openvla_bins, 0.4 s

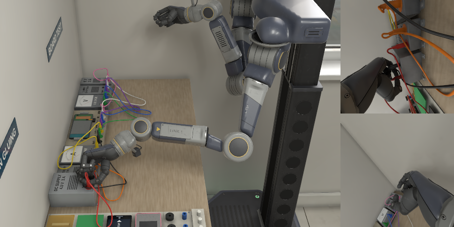R -62 -356 1755, -88 47 4, -24 -53 81, 10, tips 18 29 107, 18 65 108, 7 43 74, -10 40 66, -21 39 59. L -252 216 1352, -27 86 -43, 95 17 -26, 0, tips 17 -36 105, 20 -56 108, 7 -44 65, -10 -41 58, -21 -40 53. Base. Camera 999, 1 -84 -55

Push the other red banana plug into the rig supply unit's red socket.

128 128 128 128 128 128 27 128 128 128 128 128 128 128 128 128 128 128 128 128 128 128 129 136 133 128 128 128 0 128 127 128 128 129 127 128 128 127 128 127 126 128 127 128 128 128 128
